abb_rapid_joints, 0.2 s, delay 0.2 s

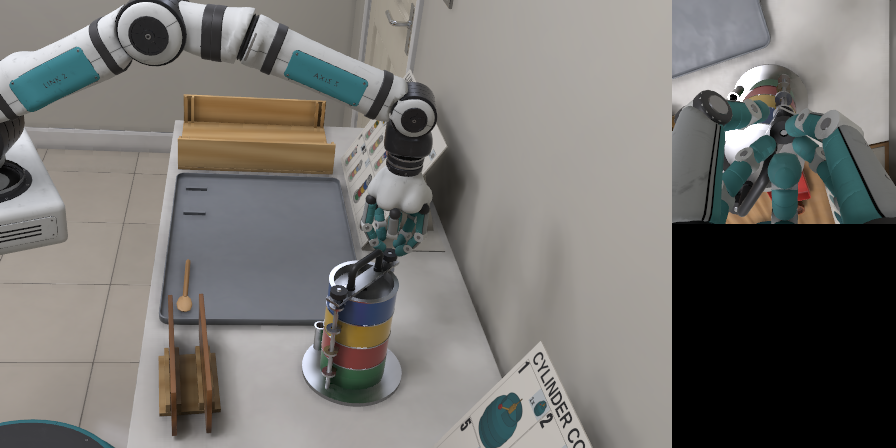R joints 32 49 59 0 72 63, 644 -368 240, 0 0 -100, -9 -100 0, 32, tips 0 -34 147, 16 -6 146, 10 13 147, 13 -17 93, -16 -4 147. Torso joints 697. Base. Camera -69 -1286 997, 46 71 -53, 87 -49 9
MoveAbsJ [32.3,49.4,59.0,0.0,71.7,62.7], vmax, fine, tool0;
g_MoveTo 31.8;
Set_thumb [0.0,-34.3,146.6];
Set_index [15.5,-5.5,146.4];
Set_middle [9.6,13.3,146.7];
Set_ring [12.7,-16.7,92.8];
Set_little [-15.5,-4.4,146.7];
Set_torso [697.1];
Set_base [0.0,0.0,0.0];

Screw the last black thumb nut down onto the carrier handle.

MoveAbsJ [32.3,49.9,59.5,0.0,70.9,66.7], vmax, fine, tool0;
g_MoveTo 31.7;
Set_thumb [0.0,-34.5,146.7];
Set_index [15.5,-4.5,146.4];
Set_middle [9.5,13.1,146.5];
Set_ring [12.6,-16.6,92.8];
Set_little [-15.5,-5.4,146.8];
